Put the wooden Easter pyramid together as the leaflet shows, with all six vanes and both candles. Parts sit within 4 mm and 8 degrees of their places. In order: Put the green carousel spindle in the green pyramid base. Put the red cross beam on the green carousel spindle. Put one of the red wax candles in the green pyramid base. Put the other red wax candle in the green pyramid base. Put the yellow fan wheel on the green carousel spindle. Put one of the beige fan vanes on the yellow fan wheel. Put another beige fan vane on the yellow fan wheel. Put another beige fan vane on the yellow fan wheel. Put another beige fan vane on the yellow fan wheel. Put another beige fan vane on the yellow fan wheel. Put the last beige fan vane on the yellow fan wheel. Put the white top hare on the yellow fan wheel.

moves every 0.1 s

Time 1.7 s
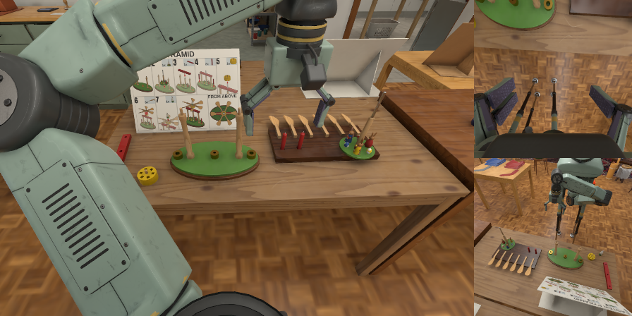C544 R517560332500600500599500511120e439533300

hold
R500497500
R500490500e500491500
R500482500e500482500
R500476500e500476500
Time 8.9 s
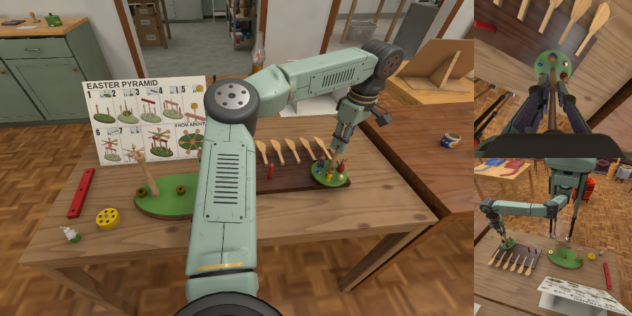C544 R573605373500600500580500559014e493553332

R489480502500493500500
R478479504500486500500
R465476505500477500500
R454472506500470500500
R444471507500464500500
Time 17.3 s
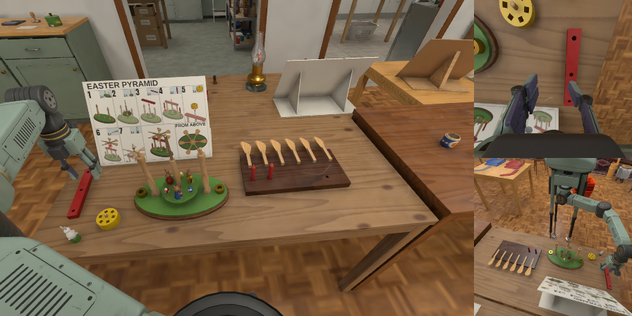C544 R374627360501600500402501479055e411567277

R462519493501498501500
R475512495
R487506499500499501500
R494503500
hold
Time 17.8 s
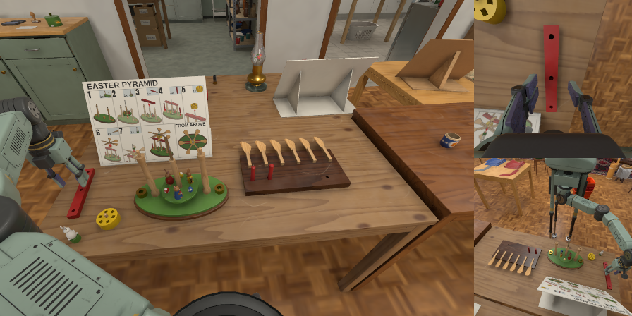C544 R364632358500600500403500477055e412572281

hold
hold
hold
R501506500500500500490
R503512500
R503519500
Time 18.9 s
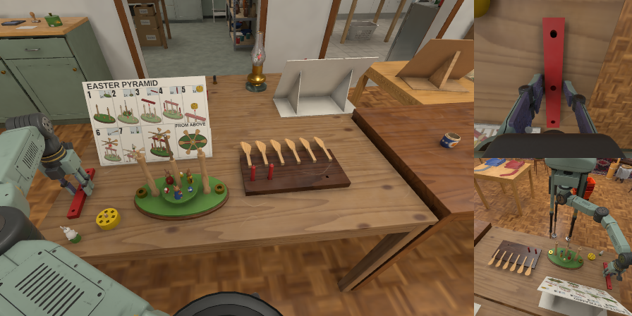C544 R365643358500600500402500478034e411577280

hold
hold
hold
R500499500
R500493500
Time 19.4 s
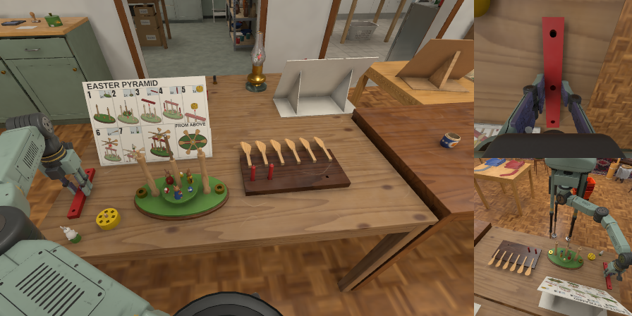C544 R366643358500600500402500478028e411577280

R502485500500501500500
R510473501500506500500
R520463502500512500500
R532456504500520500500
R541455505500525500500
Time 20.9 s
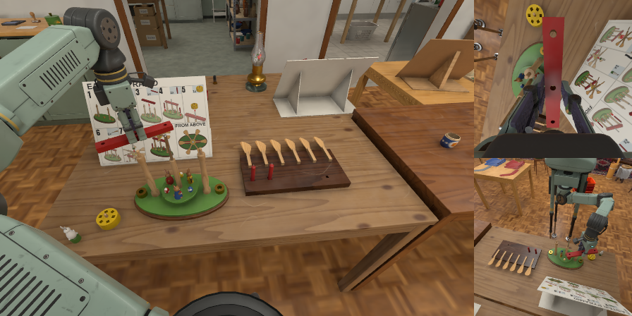C544 R429588366499600501452499588028e416548279

R551471503499530499500
R543476502499526500500
R530483501500518500500
R518490501500510499500
R509496500500505499500
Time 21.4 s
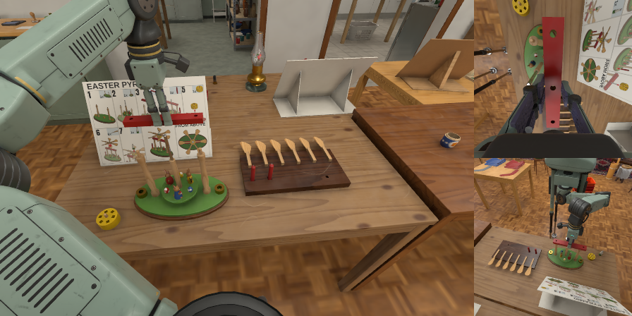C544 R448577367500600500490500600028e421544285

R504498500
hold
hold
hold
R500501494
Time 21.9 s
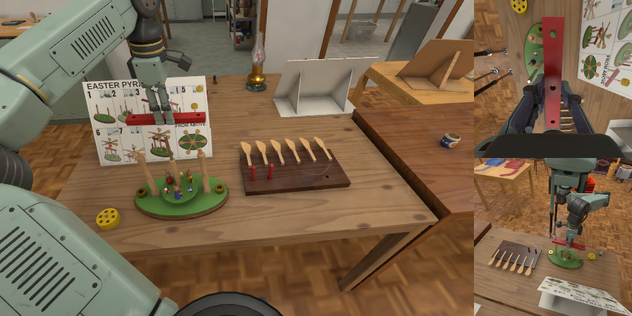C544 R449576367500600500492500600028e422544285

R501501486
R501500477
R501500472
R501503477499501500500
R501506486
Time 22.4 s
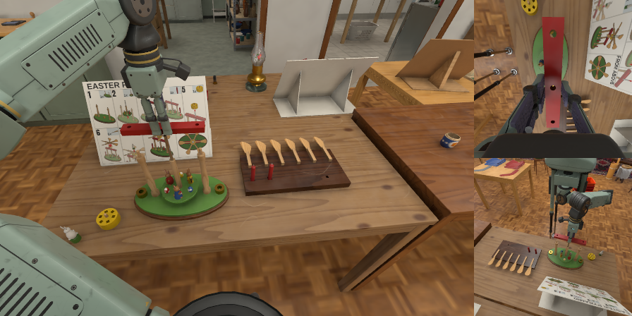C544 R450577356500600501493499600028e417544276

R501509494
R500511498
R499517500
R500521501
R500520501
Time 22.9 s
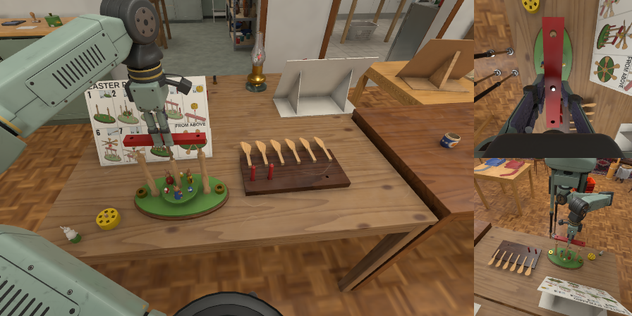C544 R450585355500600500493500600028e415548275

R500514500
R500509500
R500504500
hold
hold
hold
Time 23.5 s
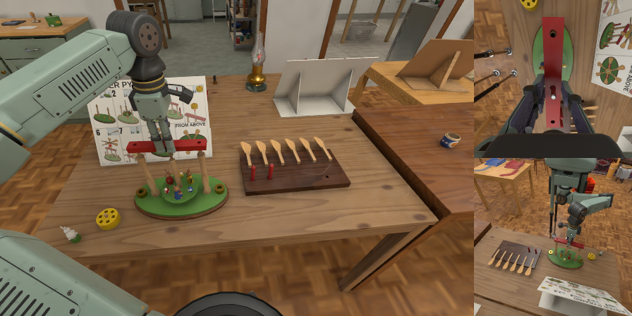C544 R450589355500600500493500600028e414550275

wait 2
R500502500
R500504500500499500500
R500505499
R500505499
R500505500
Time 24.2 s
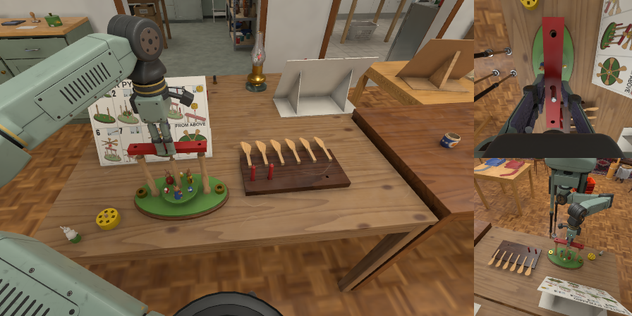C544 R450591354500600500492500600028e414551274

R500505500
R500505500
R500506500
R500506500
R500505500
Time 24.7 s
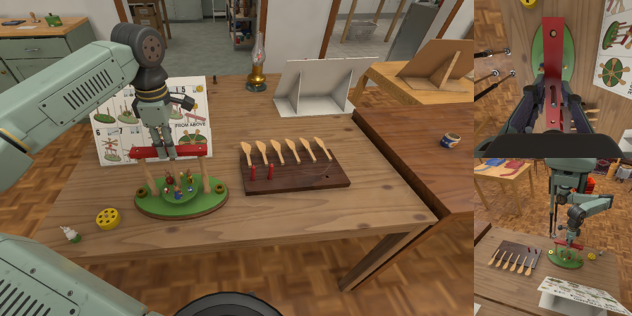C544 R450594355500600500492500600028e413552274

R500504500
R500503500
R500502500
hold
hold
hold
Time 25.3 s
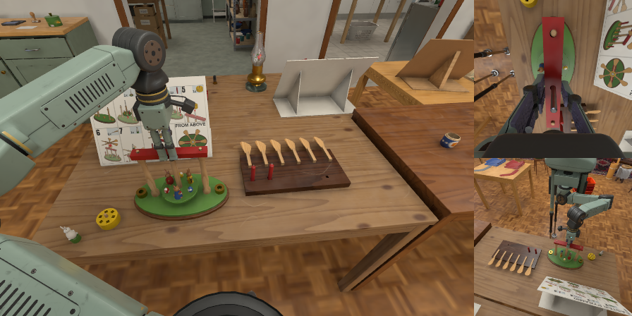C544 R450595355500600500492500600028e413553274

R500500500500500500516
hold
hold
hold
hold
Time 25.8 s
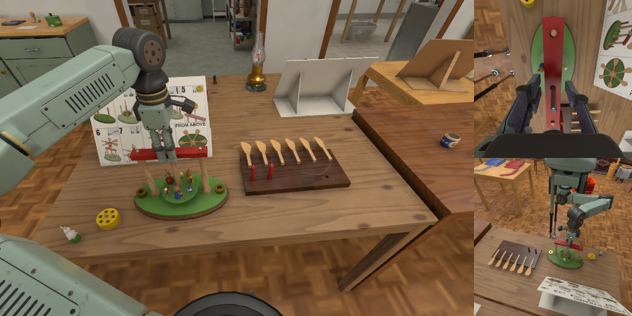C544 R450595355500600500492500600044e413553274

hold
R500497500
R500490500
R500482500
R500476500
R500473500
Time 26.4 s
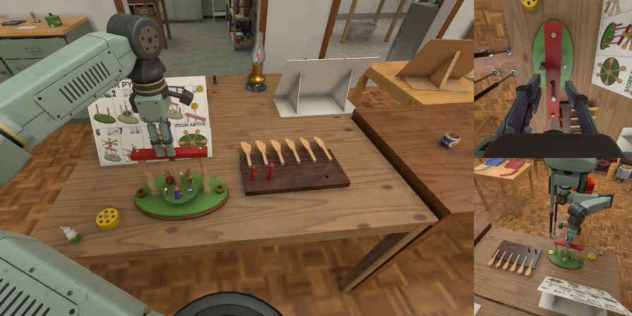C544 R450588355500600500492500600044e414550275

R500473500
R504477500500500501490
R511484501500501502500
R523492503500501503500
R537499506500502505500
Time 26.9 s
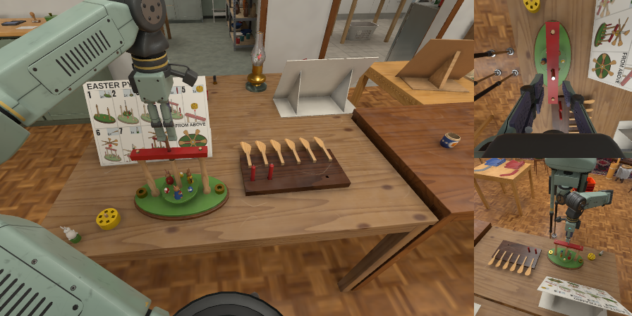C544 R455578355497600500493500600034e418543278

R550508508499503506500
R555517510499503506500
R555526511500503506500
R553534511501504506500
R550539510501505508500
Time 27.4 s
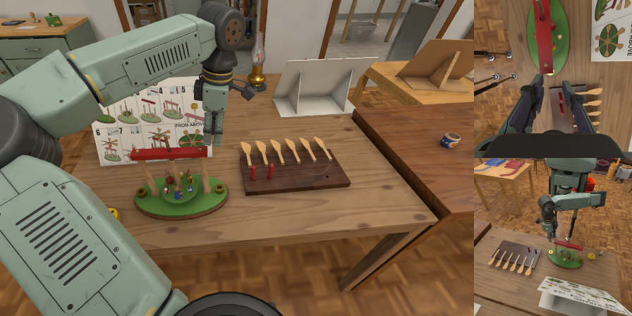C544 R482589361486599500499500600034e430540295

R548542510500506510500
R546543510501506512500
R544544510502506514500
R542543509502507515500
R536537508502506514500
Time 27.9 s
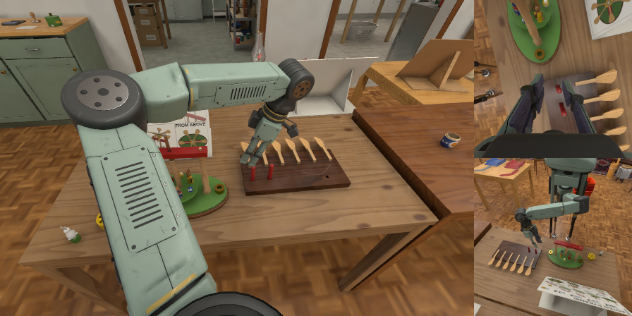C544 R506612366462593503510501600034e452544317

R527529506502504512500
R517519503502503508500
R509510502502502504500
R504504501
hold
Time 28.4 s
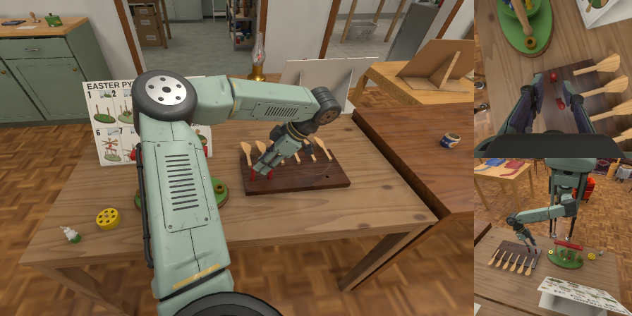C544 R515621368450586508515500599034e466547325

R500501500
hold
R500500500
hold
hold
R496507501500500500494
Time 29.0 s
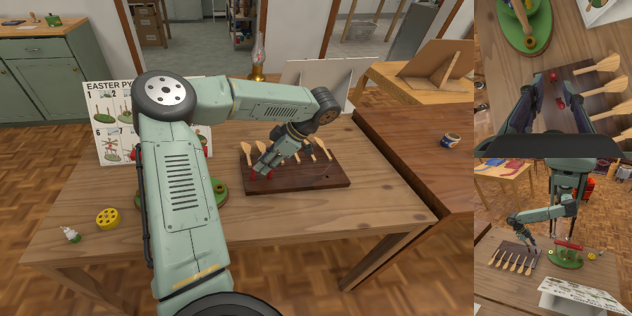C544 R515621368451587508515499599034e465548325

R492514502
R488522502
R486525502
R488522502
R492515501500500500472
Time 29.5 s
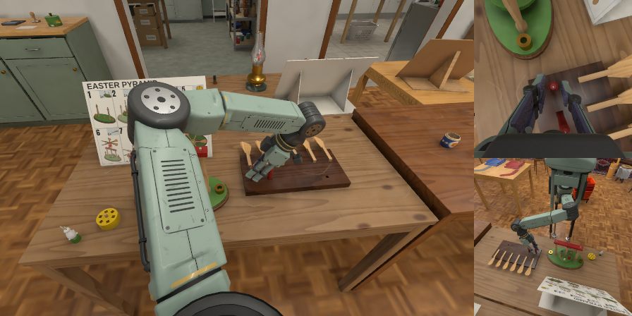C544 R509632369451587508515500599027e462552325

R495508501
hold
hold
hold
hold
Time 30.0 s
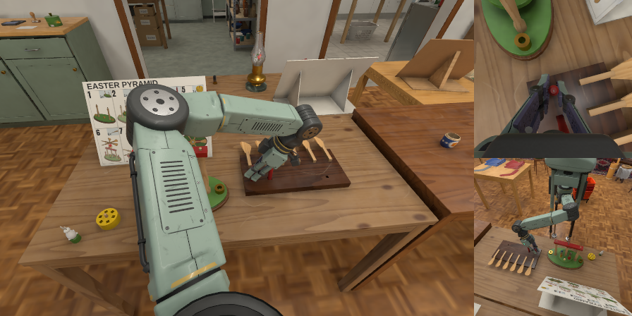C544 R508633369451587508515500599013e461553325

R500499500
R500494500
R500488500
R500483500
R498480499499499500500
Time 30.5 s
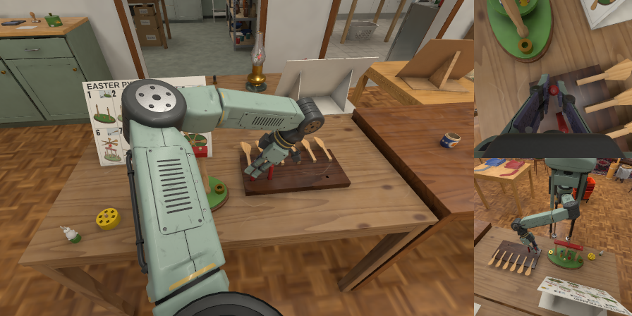C544 R508628369451587508515500599013e461551325

R489482495499494501500
R478485491500488501500
R464490485500479501500
R455493480500472500500
R456498480500475499500
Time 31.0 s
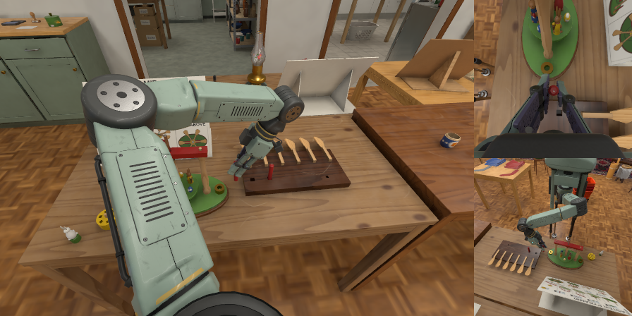C544 R492622362451587491482499598013e452546318

R461501483500482500500
R472502488499489500500
R484502493499494500500
R493501497
R496500499500499501500
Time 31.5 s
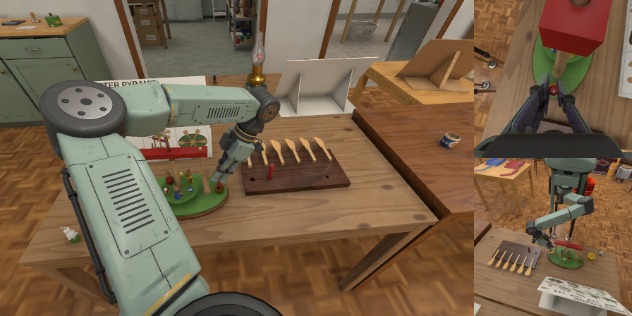C544 R481622357453587483467500594013e443545312

hold
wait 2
R500501500
R500503500
R500504500
R500505501
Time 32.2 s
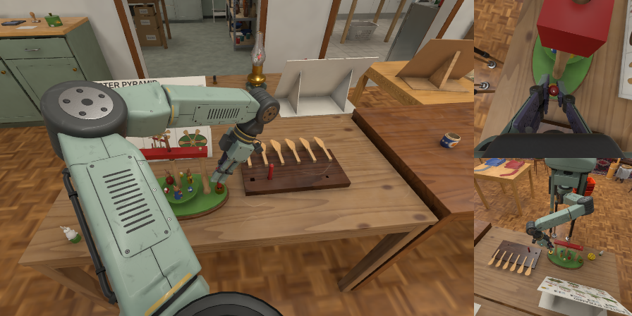C544 R481623357452586483467500594013e443546312

R500506501
R500506500
R500505500
R500505500
R500505500
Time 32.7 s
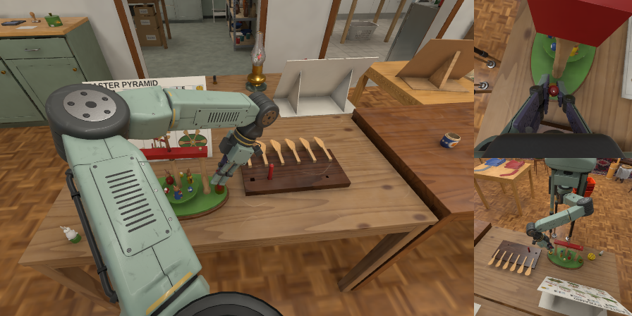C544 R481626357452586483467500594013e443547313

R500506500
R500505500
R500504500
R500503500
hold
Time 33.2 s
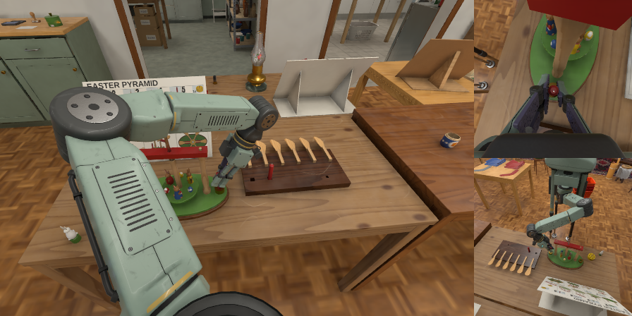C544 R481629357452586483467500594013e443549313

hold
R500500500500500499515
hold
R500500500500500500500
hold
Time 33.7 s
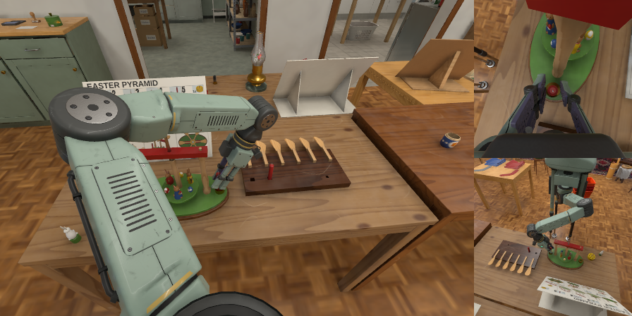C544 R481629357453587483467500594028e442549313

hold
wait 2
R503495501
R506489502
R510483503
R512479504500499500500
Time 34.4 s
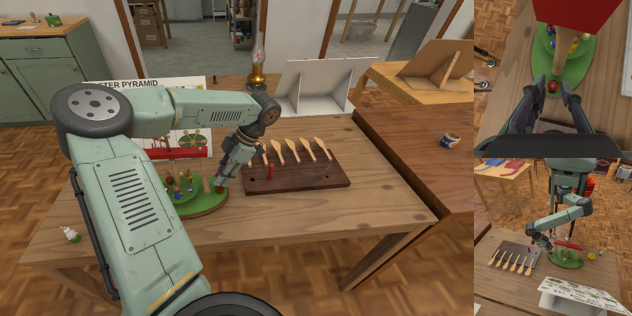C544 R483625358453587484467500594028e444547313

R514477505500494500500
R515478506500486500500
R519481508500474499500
R522484512501464499506
R530488518501459499500
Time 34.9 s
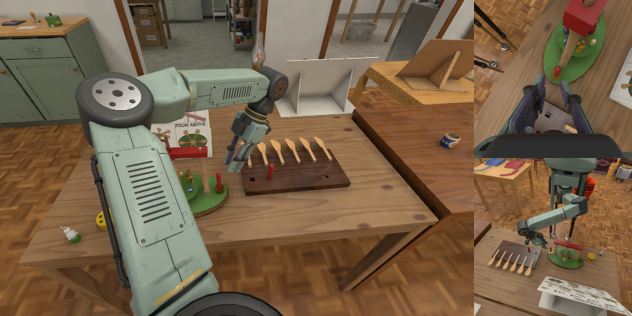C544 R492614362462587469436500577028e452545318

R537493523500458500500
R543504525499458500500
R547513524499459500500
R544519521500463500500
R537520517500468500500
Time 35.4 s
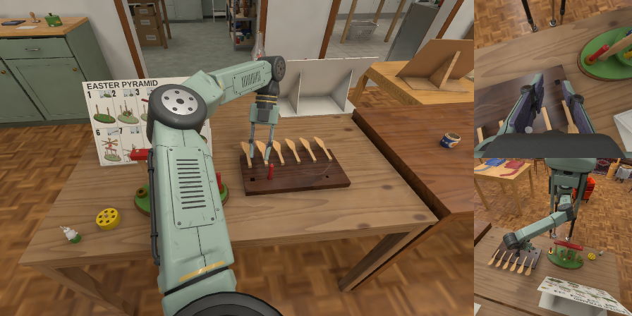C544 R515616375494587450401500512034e469556329

R524515510500478500500
R514510505500488500500
R507505503501494500500
R503503501
hold
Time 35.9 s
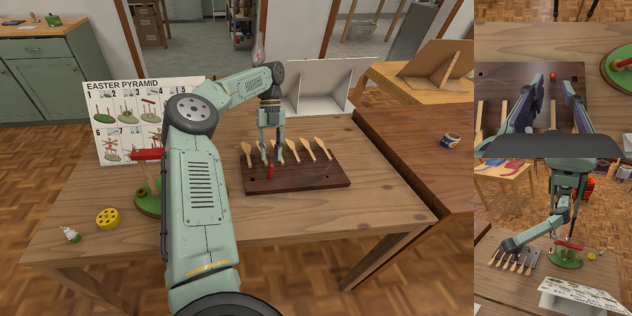C544 R522621378505586450401500489034e473560331

hold
hold
R501507497500500500494
R501514493
R501522488
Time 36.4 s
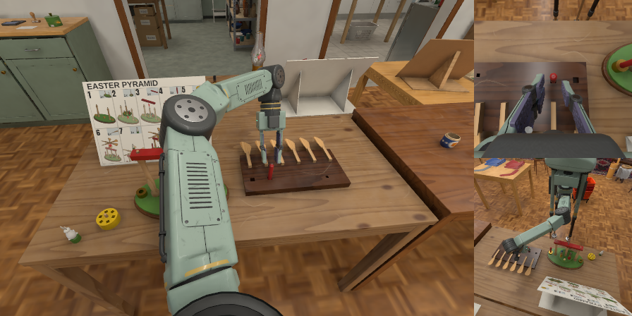C544 R522624376505587450401500489028e471561331

R501524486
R501521487
R501515491500499499472
R501508496
R500503499500500500500
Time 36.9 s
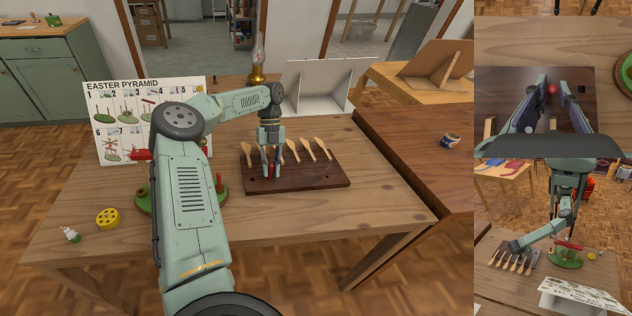C544 R523633371506587450401500488018e466564330

R500500500
hold
hold
R500499500
R500493500
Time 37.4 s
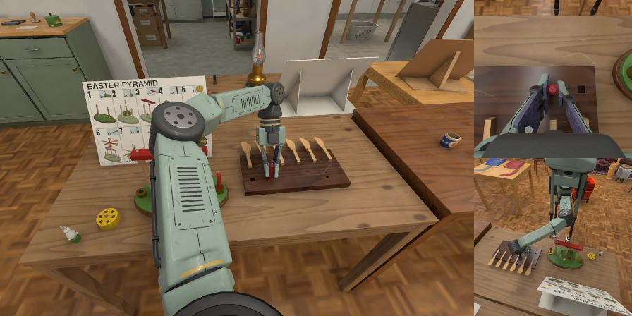C544 R523633371506587450401500489013e466564330

R500486501
R498479501500499500500
R494475501500495500500
R481472504500485500500
R466473507500475500500
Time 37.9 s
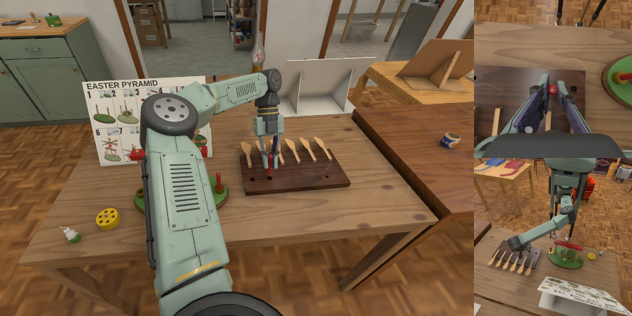C544 R519622372510587452402500479013e462558327

R452477510501468500500
R443480511502466501500
R438484511503467502500
R437488511503472502500
R437492510503478503500
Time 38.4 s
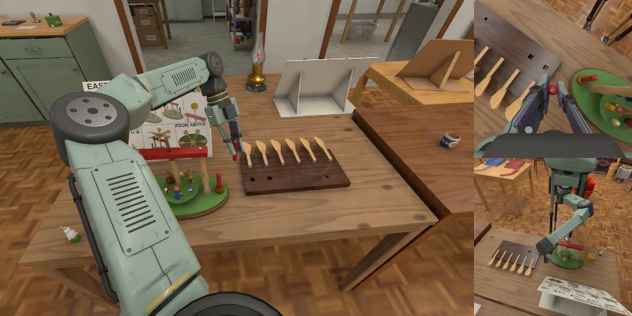C544 R490612377532589468430500429013e440550312

R436495510504482505500
R435498508504485506500e478502479
R434500505503486506500
R435504500502487505500
R436506495502486504500
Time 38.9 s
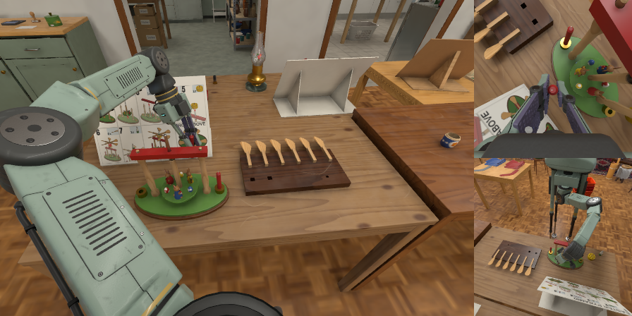C544 R455611380532593483453500412013e429549300

R437509487501482502500
R440511478500478500500
R448514468499473496500
R455515460499468493500
R466515457500467491500
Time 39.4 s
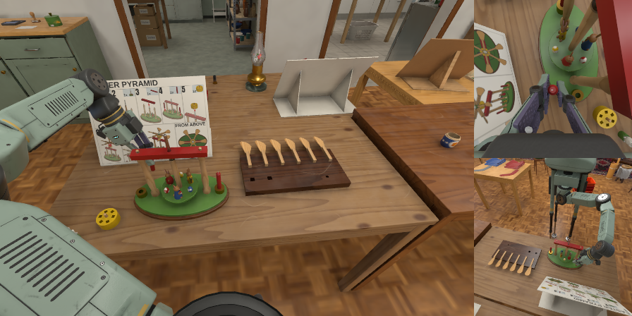C544 R425618366539592499497500400013e415551278

R478513460501470490500
R487510470501477491500
R494505482501486494500
R498502492500493498500
R499501496500497499500
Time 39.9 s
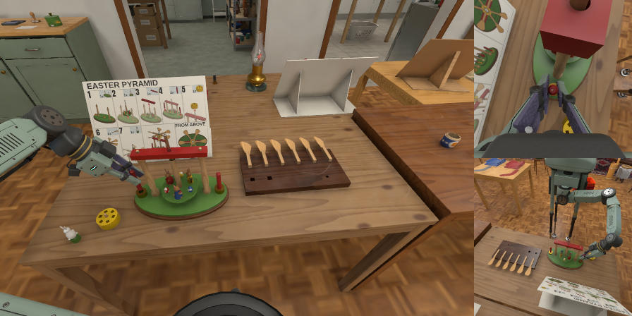C544 R419622353547587516533500405013e409551256

hold
hold
hold
R500501501
R500502500
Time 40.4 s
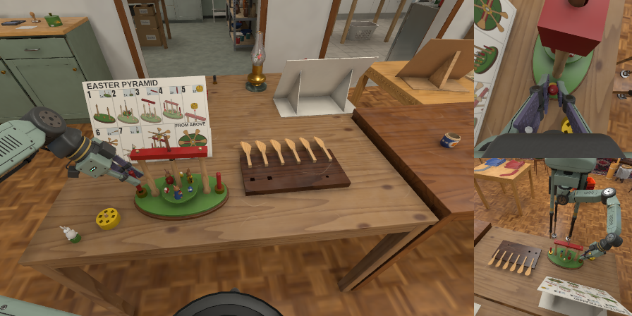C544 R419622352547586517533500406013e409551255

R500504500
R500505500
R500506500
R500505500
R500505500
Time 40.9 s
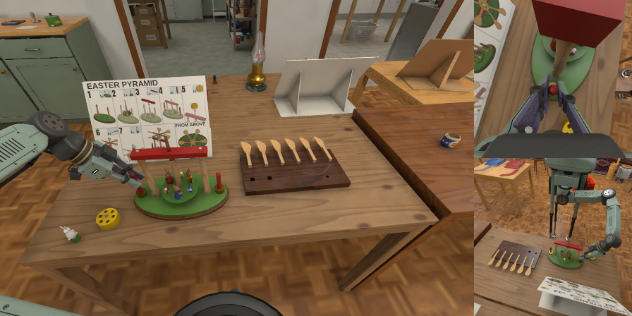C544 R419625352547586517533500406013e409553256

R500505500
R500505500
R500505500
R500505500
R500505500
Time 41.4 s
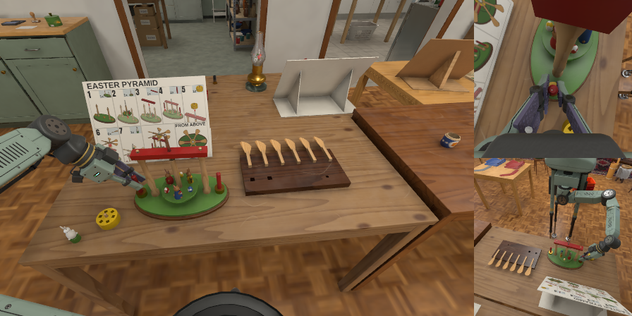C544 R419628352547586517533500406013e408554256

R500504500
hold
hold
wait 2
R500500500500500500515
hold
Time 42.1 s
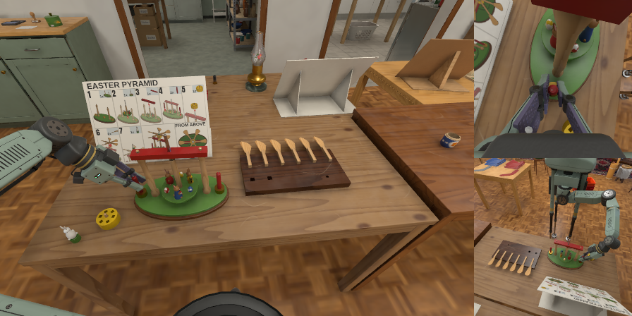C544 R419628352547586517533500406015e408554256

hold
hold
hold
hold
R498497500
R495492499
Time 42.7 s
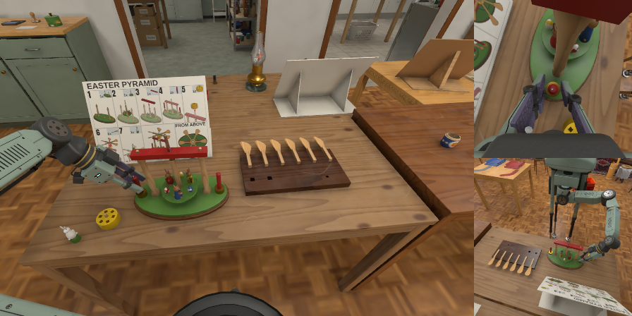C544 R419628352547586517533500406028e408554256

R492486497
R490480496
R488478495500503501500
R488481495499508503500
R488489492498517507500
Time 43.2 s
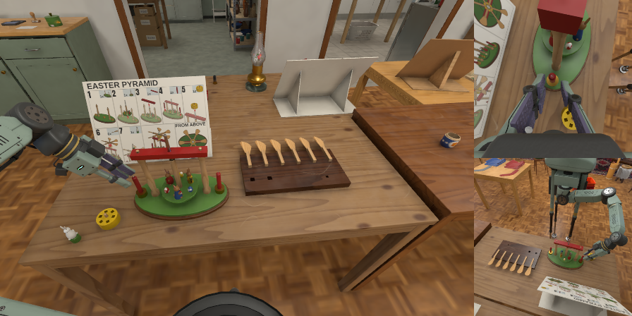C544 R413619350546587514528500404028e409551256

R487497488498527512500e503497514
R484506482499534515540e500503507
R481516476501538517540e498504497
R479524472503535519540
R479529471506528520540e496501469
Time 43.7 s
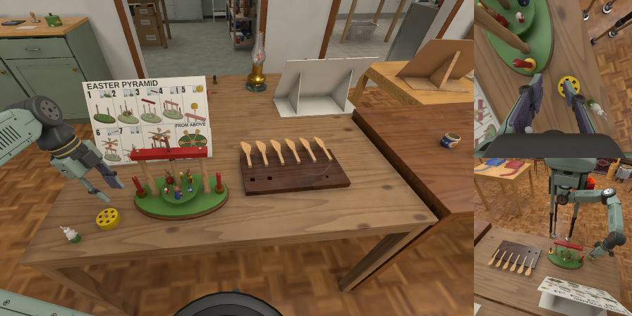C544 R404624339522597494471501404042e409551256

R483526476507519518540e495506465
R489518485506511513534e497505473
R495509493504505508500e500500485
R498504497502502504500
hold
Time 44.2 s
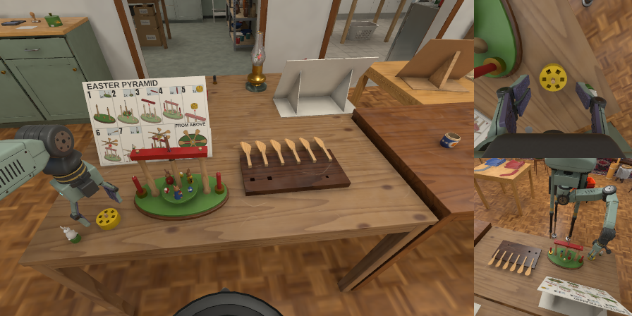C544 R399632332500600500452500412084e408552244

hold
R500500500500500500500
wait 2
R501506500500500500492
R502513500
R502520500
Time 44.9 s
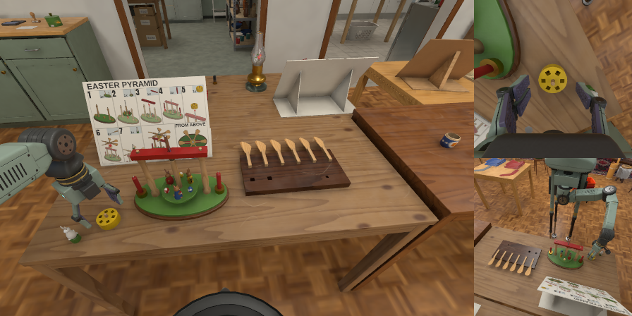C544 R399635332500600500452500412079e408553244

R501523500
R501520500
R500515500500500500460
R500507500500500500460
R500502500500500500460
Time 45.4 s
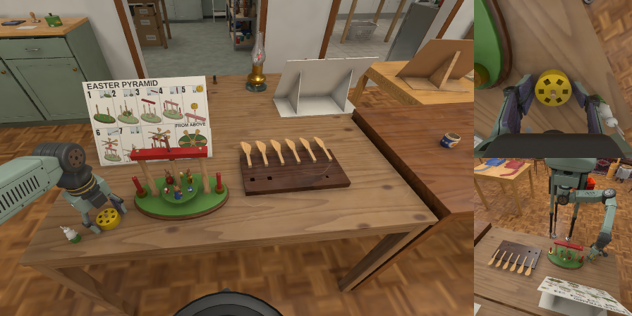C544 R400643332500600500452500412066e407557245

R500500500500500500460
R500500500500500500460
R500500500500500500490
R500499500500500500490
R500493500500501500490
